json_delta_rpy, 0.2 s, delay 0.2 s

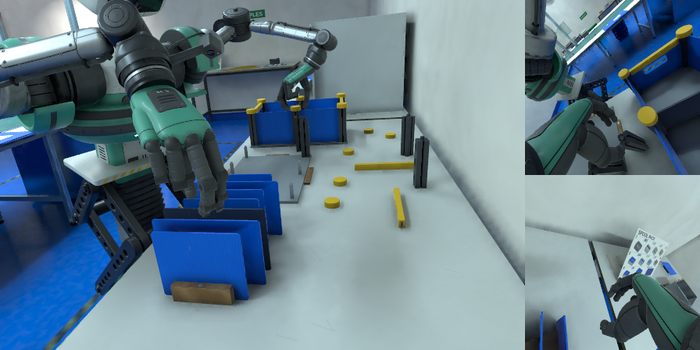R 604 -226 1009, 0 1 -100, 97 -26 0, 42, tips 15 18 125, 24 75 125, 6 76 126, -10 40 66, -21 39 60. L 205 500 957, 0 -1 -100, 79 61 -1, 42, tips 15 -18 124, 24 -75 125, 7 -76 126, -10 -40 66, -21 -39 59. Base. Camera 947 -470 1184, -65 68 -35, 74 66 -10

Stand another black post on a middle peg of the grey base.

{"left": {"position": {"x": 0.7, "y": 2.2, "z": -6.5}, "rotation": {"roll": 0.5, "pitch": -0.1, "yaw": 0.0}, "grip": 0.35, "thumb": {"thumb_x": 1.0, "thumb_y": -6.2, "thumb_z": -1.0}, "index": {"index_x": -1.0, "index_y": 2.1, "index_z": 0.0}, "middle": {"middle_x": 0.0, "middle_y": 2.2, "middle_z": -1.0}, "ring": {"ring_x": 0.0, "ring_y": 0.0, "ring_z": -1.2}, "little": {"little_x": -0.6, "little_y": -0.5, "little_z": -1.4}}}
